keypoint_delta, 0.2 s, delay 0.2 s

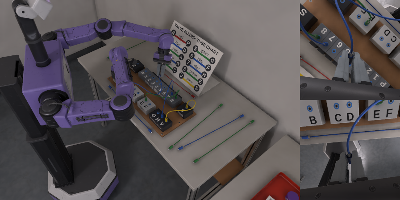R -175 1053 1016, -3 100 -3, 68 0 -73, 11. L 42 1051 1101, -13 93 -35, -94 1 35, 11. Base. Camera 2045, -1 76 65, 100 2 0

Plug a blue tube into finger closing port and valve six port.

R507501472538497523524497540 L501508518517486464498486477 B500500500
